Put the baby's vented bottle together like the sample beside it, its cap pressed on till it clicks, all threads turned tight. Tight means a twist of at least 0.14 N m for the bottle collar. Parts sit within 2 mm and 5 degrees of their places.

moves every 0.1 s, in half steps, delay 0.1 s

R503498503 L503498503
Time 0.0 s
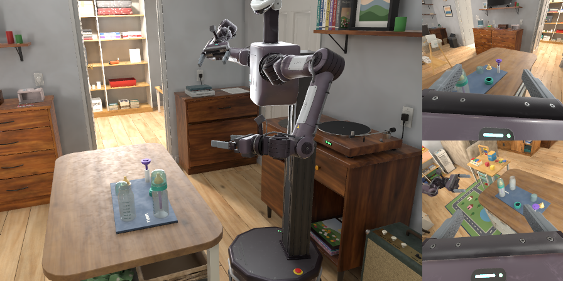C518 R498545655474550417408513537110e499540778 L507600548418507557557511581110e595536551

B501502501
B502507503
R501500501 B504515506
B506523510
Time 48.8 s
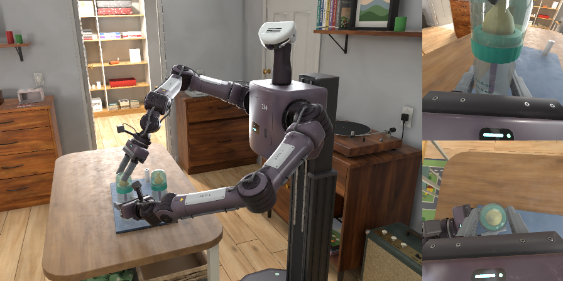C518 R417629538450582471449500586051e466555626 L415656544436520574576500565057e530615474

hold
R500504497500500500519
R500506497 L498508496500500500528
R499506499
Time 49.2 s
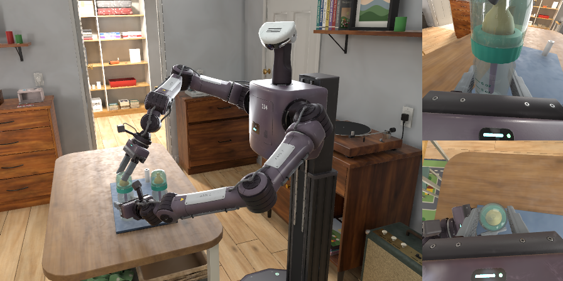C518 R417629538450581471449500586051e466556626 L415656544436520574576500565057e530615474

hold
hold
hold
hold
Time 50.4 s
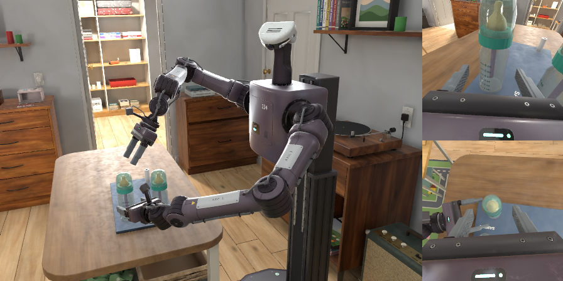C518 R428612546450581471449500586070e470547636 L427652530436520574576500565085e543612461

R525482517 L540480450
R509494505 L526486464
L513492477
L505498488
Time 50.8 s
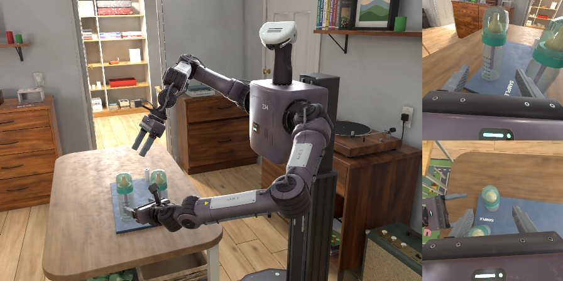C518 R431609548450581471449500586070e472546639 L434648522436520574576500565085e550609456

hold
hold
hold
hold
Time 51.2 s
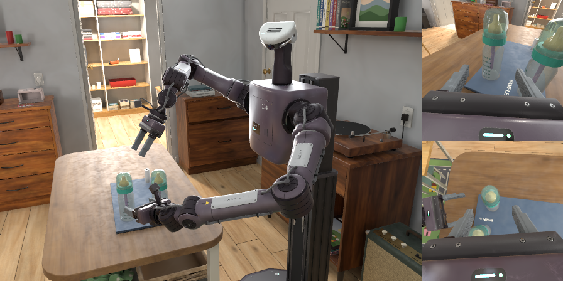C518 R431609549450582471449500586070e472546639 L434648522436520574576500565085e551609455

hold
hold
hold
hold
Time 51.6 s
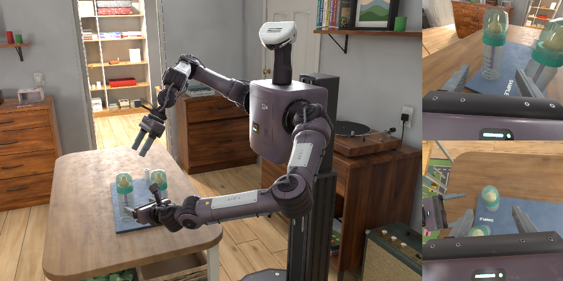C518 R431609548450582471449500586070e472546639 L434648522436520574576500565085e551609456

done
